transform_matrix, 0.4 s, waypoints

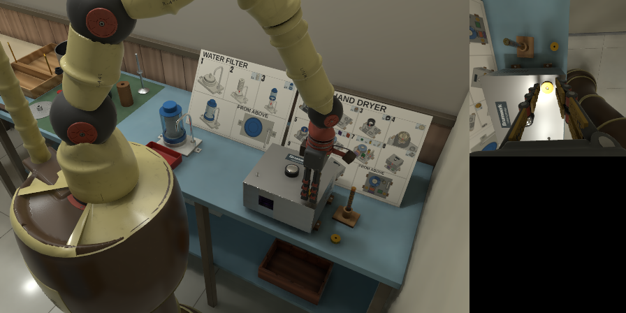R 471 -311 150, 1 1 -100, -97 -23 -2, 36. Base. Camera -236 -666 969, 55 50 -67, 66 -75 -2
matrix: 0.227 -0.974 0.014 0.471 -0.974 -0.227 0.005 -0.311 -0.002 -0.015 -1.000 0.150; gripper: 0.036
base: 0.000 0.000 0.000

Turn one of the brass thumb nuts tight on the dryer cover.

matrix: 0.642 -0.766 0.015 0.471 -0.767 -0.642 0.006 -0.311 0.005 -0.015 -1.000 0.149; gripper: 0.017
